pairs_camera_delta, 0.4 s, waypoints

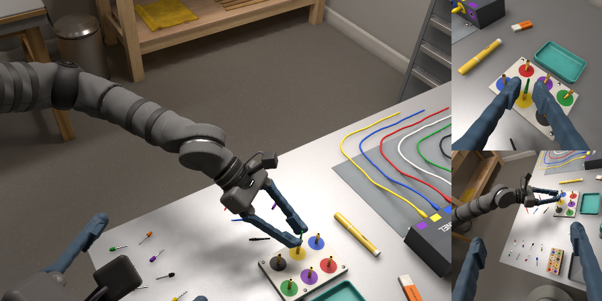R -88 126 471, 29 -14 95, 79 60 -15, 124. L 136 163 861, 72 68 17, -47 65 -61, 18. Camera 798, 0 -71 -71

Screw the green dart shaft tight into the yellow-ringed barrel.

R: position x=+0 y=+0 z=+0 | L: position x=+6 y=+3 z=+0 rotation rx=+12.3 ry=-17.7 rz=+17.6
